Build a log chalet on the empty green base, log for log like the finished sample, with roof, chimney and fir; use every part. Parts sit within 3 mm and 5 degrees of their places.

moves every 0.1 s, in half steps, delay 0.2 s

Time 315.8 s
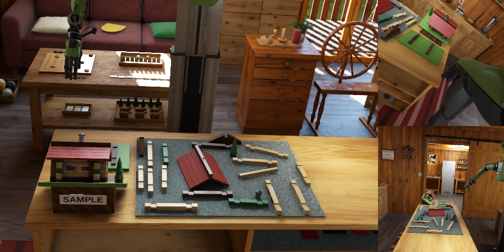C529 R391708729500600500501500400096t515488623i521606624m504606625r487607622e398603798

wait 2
Ri501500500r500489501
Ri502500500m501500500r500458494
Rm502500500r502436467
Rm502500500r503448447
Ri501500500r502476456
Rr501496478
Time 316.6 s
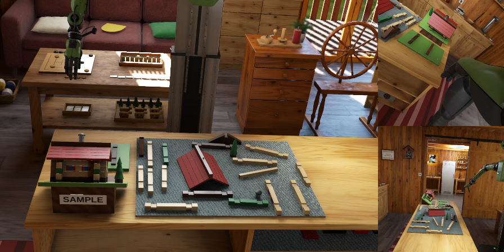C529 R391708729500600500501500400096t515488623i523605624m505606625r488564615e398603798

Rr500499493
Rt500501500i500499500m500499500r500500495
R491498502502502496500t500509501i500488501m500491500
R477496510503502492500t500511501i500485501m500488500
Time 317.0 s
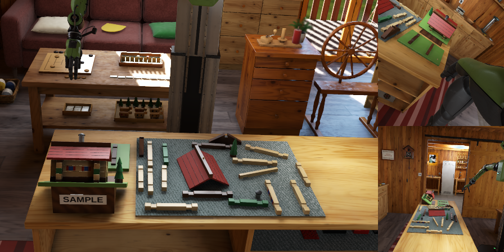C529 R391708729500600500501500400096t515488623i524605624m506606625r490539570e398603798

R449500524505512487500t500515501i500487500m500488500
R419504544506524486500t500512500i500489500m500488500
R401506563506534486500t500513500i500488500m500488500
R394504577504540486500t500513500i500487500m500488500
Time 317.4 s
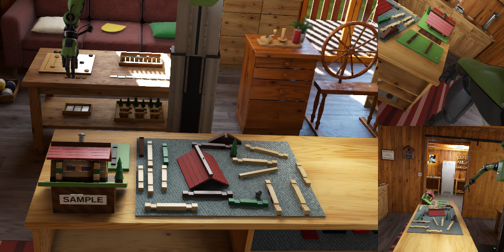C529 R386707732506600502497502400079t515499624i524591625m506595625r490540566e398604798

R395502587505544487500t500513500i500488500m500488500
R399500594505544490500t500511500i500495500m500488500
R407498597505544493500t500508500i500495500m500495500
R413498603503544494500t500502500i500497500m500495500
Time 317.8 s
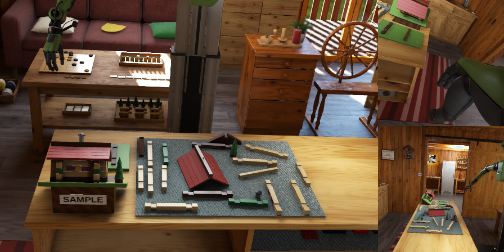C529 R367708744516599502474506404052t515513624i524578625m506582625r490540566e398608805

R421494609503544494500t500499500i500499500m500499500
R428492614503544494500t501508498i500495499m500493498r500500499
R433488617502544496500t500502500i500499500m500498500r501500500
R440486619502542496500t501510498i500495499m500495499r500500499
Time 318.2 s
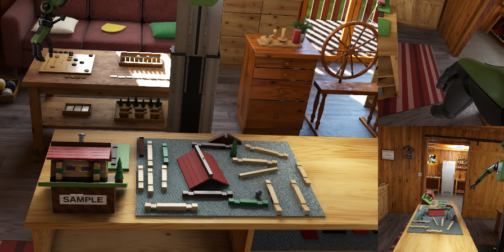C529 R346708768523597498443512419036t515521624i524572625m506573625r490540566e399613813

R447484623503542497500t499498501i500501501m500501501r500500501
R454482625501542499500
R460478628501542499500t499495501
R468476629501540499500i500501500
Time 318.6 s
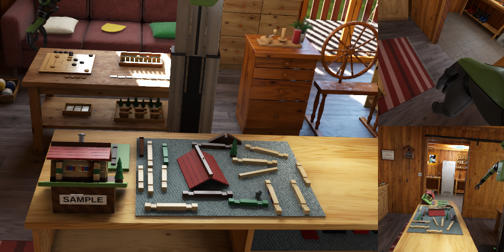C529 R334705793524597492421515441026t516528623i524568625m506569625r490540566e401617820

R474472629500540500500r500500499
R481470631501540501500
R489470618501536501500
R495472602501532501500
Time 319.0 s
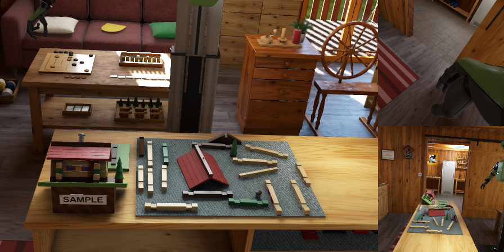C529 R326700820522596485407516467032t515523624i524571626m506570625r490540567e403621829

R499476585501528501500
R502478574501522501500
R502484552501516501500
hold
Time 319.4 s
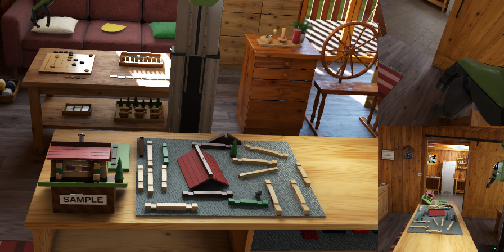C529 R324694843517597481402515491032t515523624i524571626m506570625r490540566e406623835

hold
hold
hold
hold
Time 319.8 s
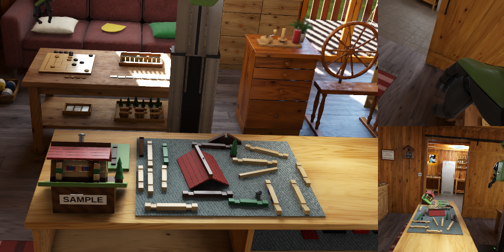C529 R325692849515597480401515498032t515523624i524571626m506570625r490540566e407624837

hold
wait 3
B501500504
B502500510
B504500517
